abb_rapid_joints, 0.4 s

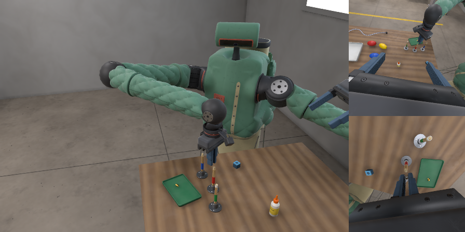R joints 109 18 -96 106 -73 85 11, 648 128 135, 0 0 -100, 97 -26 0, 9. L joints 45 71 5 118 -65 90 -14, 576 446 373, 43 -66 -61, -86 -51 -4, 110. Torso joints 514. Camera 1409 429 773, -75 -45 -48, -50 87 -3
T_ROB_R: MoveAbsJ [108.7,17.8,-95.9,105.6,-73.2,84.9,11.0], vmax, fine, tool0;
T_ROB_R: g_MoveTo 9.5;
T_ROB_L: MoveAbsJ [44.5,70.6,4.7,117.7,-64.8,89.9,-13.5], vmax, fine, tool0;
T_ROB_L: g_MoveTo 110.0;
Set_torso [514.1];

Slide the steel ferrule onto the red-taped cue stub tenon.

T_ROB_R: MoveAbsJ [108.7,17.5,-95.8,105.2,-73.1,84.9,11.0], vmax, fine, tool0;
T_ROB_R: g_MoveTo 6.4;
T_ROB_L: MoveAbsJ [44.7,70.5,4.6,117.7,-64.8,89.9,-13.5], vmax, fine, tool0;
